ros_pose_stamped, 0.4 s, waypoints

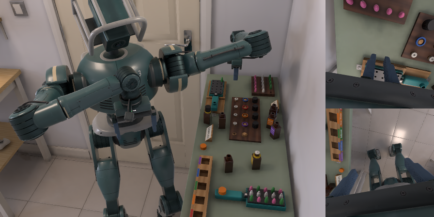R 288 20 242, 0 0 -100, 0 -100 0, 110. L -144 571 81, -1 0 -100, 91 -43 -1, 19. Base. Camera 1098 -28 952, -78 14 -61, 23 97 -7
right_pose: {position: {x: 0.2877, y: 0.0196, z: 0.2419}, orientation: {x: -1.000, y: 0.000, z: 0.000, w: 0.000}}
right_gripper: {position: 0.1100}
left_pose: {position: {x: -0.1437, y: 0.5711, z: 0.0808}, orientation: {x: -0.844, y: -0.536, z: 0.003, w: 0.004}}
left_gripper: {position: 0.0190}
base: {forward: 0.0000, left: 0.0000, turn_left: 0.000}

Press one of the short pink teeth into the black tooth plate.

right_pose: {position: {x: 0.2876, y: 0.0196, z: 0.2419}, orientation: {x: -1.000, y: 0.000, z: 0.000, w: 0.000}}
left_pose: {position: {x: -0.0793, y: 0.6462, z: 0.0716}, orientation: {x: -0.844, y: -0.536, z: 0.002, w: 0.005}}
base: {forward: 0.0000, left: -0.0002, turn_left: 0.000}
